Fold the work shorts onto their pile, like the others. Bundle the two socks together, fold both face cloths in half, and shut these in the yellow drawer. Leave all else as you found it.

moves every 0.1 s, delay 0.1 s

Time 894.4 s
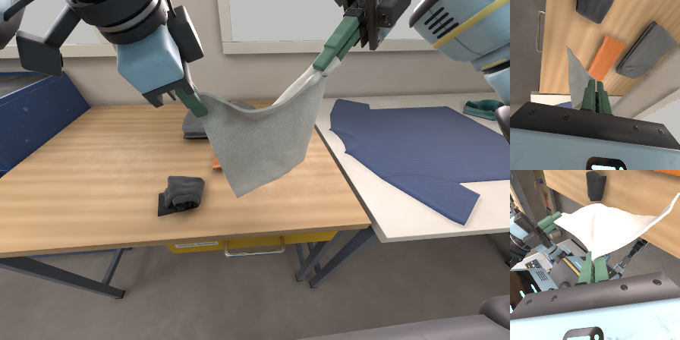C545 R527522322442570459558571540003e597527294 L477534315515589543472463588003e400512273 E494546

R503517481500487500500 L491500485496506512500
R502516482500487500500 L492499485496505511500
R502516484500488500500 L493501486496505511500
R501512487500491500500 L495500489497504509500
R501508490500494500500 L497500493498503506500
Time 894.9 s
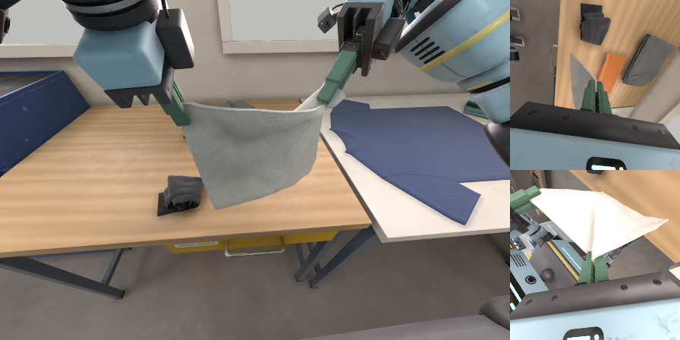C545 R528531312453570447547571552003e599533294 L473534307498594535489465593003e403506272 E494546

R501505495 L498500496
L499500499499501501500
hold
hold
hold
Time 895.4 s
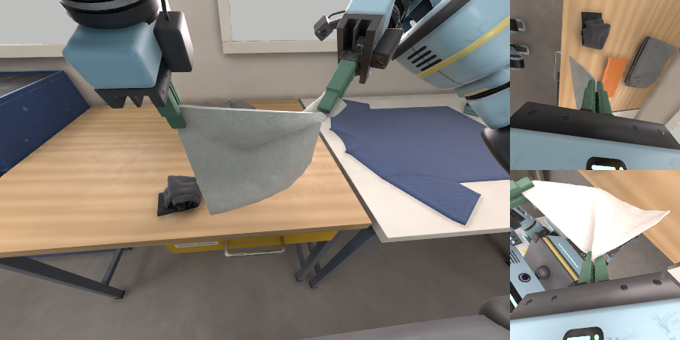C545 R528532311454570445546571553003e599534294 L472534306497594534492466594003e403505272 E494546

R500499500501499500500
hold
hold
hold
hold
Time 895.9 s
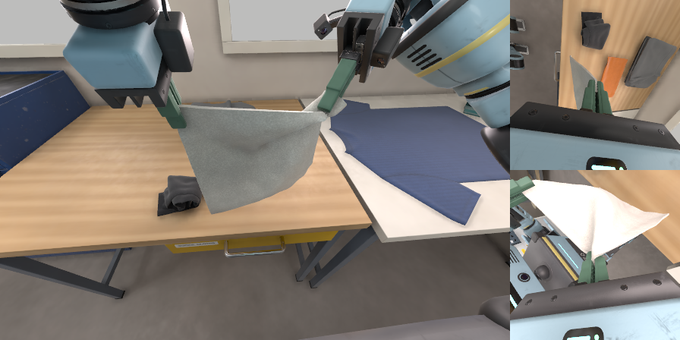C545 R528532311455571446546571554003e599534294 L472534306497594534492466594003e403505272 E494546

hold
hold
hold
hold
hold
